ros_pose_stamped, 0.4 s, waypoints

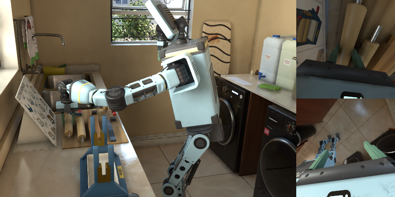R 248 -376 294, 0 0 -100, 0 -100 0, 110. L 595 377 35, 0 0 -100, -87 -49 0, 40. Base. Camera -174 1678 666, 23 -92 -31, -97 -25 3
right_pose: {position: {x: 0.2481, y: -0.3758, z: 0.2936}, orientation: {x: 1.000, y: -0.001, z: -0.002, w: 0.000}}
right_gripper: {position: 0.1100}
left_pose: {position: {x: 0.5947, y: 0.3774, z: 0.0348}, orientation: {x: -0.863, y: 0.506, z: 0.001, w: 0.000}}
left_gripper: {position: 0.0396}
base: {forward: 0.0000, left: 0.0000, turn_left: 0.000}

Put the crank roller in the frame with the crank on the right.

right_pose: {position: {x: 0.2484, y: -0.3757, z: 0.2934}, orientation: {x: 1.000, y: -0.001, z: -0.003, w: 0.000}}
left_pose: {position: {x: 0.5846, y: 0.3903, z: 0.1517}, orientation: {x: -0.863, y: 0.506, z: -0.002, w: 0.007}}
left_gripper: {position: 0.0297}
base: {forward: -0.0001, left: 0.0002, turn_left: 0.000}
